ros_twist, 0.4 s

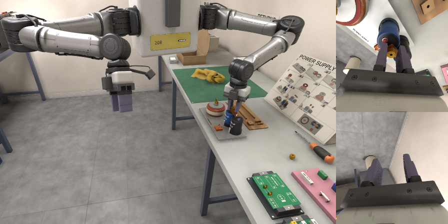R 485 -329 1110, 40 -8 -91, 90 24 37, 46. L 410 168 961, 0 0 -100, 86 51 0, 22. Base. Camera 1048 -411 1429, -79 33 -52, 38 92 0

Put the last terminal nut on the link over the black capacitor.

right_twist: {linear: {x: 0.000, y: 0.000, z: 0.000}, angular: {x: 0.00, y: 0.00, z: 0.00}}
right_gripper: {position: 0.046}
left_twist: {linear: {x: 0.102, y: 0.036, z: 0.098}, angular: {x: 0.00, y: 0.02, z: 1.35}}
left_gripper: {position: 0.034}
cmd_vel: {linear: {x: 0.000, y: 0.000}, angular: {z: 0.000}}
